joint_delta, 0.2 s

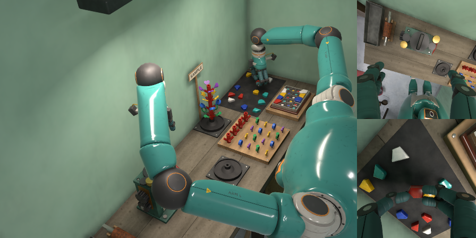R joints -25 101 32 76 -73 77 36, 367 -659 33, 1 1 -100, -62 78 0, 22, tips 0 -22 130, 12 18 131, -12 17 130. L joints 131 49 -62 79 -72 114 -23, 500 78 308, 0 0 -100, 0 -100 0, 126, tips 0 75 145, 12 -74 147, -12 -74 147. Torso joints 399. Base. Camera 78 821 1080, 34 -70 -63, -93 -34 -13

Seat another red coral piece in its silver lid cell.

R478415629592408587503485t500506497i500495498m500496498 L500500500501500500501500 B500500500
